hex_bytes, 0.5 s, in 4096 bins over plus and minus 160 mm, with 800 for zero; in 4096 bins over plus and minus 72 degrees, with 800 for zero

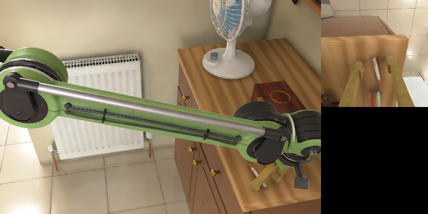R 292 755 552, -6 97 24, -93 3 -36, 50. Camera 784, 0 66 75, 100 0 0

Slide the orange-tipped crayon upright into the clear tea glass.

80C7FD89A8067FC7FEC71
